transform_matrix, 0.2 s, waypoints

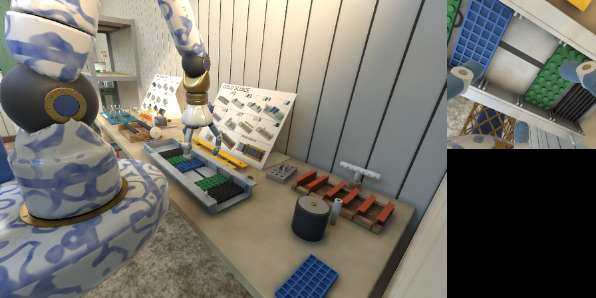R 369 95 99, 2 1 -100, 0 -100 -1, 87, tips 0 -52 147, 44 26 146, -45 26 146. Base. Camera 60 -398 348, 59 71 -38, 78 -63 4
matrix: 1.000 0.003 0.016 0.369 0.003 -1.000 0.010 0.095 0.016 -0.010 -1.000 0.099; gripper: 0.087; thumb: 0.000 -0.052 0.147; index: 0.044 0.026 0.146; middle: -0.045 0.026 0.146
base: 0.000 0.000 0.000

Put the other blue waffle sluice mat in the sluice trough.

matrix: 1.000 0.002 0.011 0.370 0.002 -1.000 0.005 0.035 0.011 -0.005 -1.000 0.103; gripper: 0.088; index: 0.045 0.026 0.146
